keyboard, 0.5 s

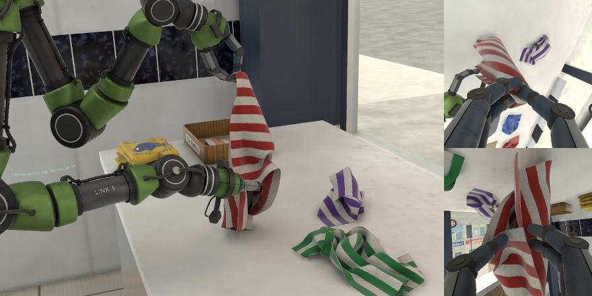R 18 467 1188, 36 39 85, -92 0 39, 27, tips 0 -22 145, 12 22 147, -12 22 147. L 13 235 1280, 41 90 15, 79 -43 43, 0, tips 0 7 145, 12 -3 147, -12 -3 147. Base. Camera 644, -2 30 95, 100 5 0

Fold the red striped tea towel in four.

R> d3 f1 s1 x17 thumb 0 7 0 index 0 -7 0 middle 0 -7 0
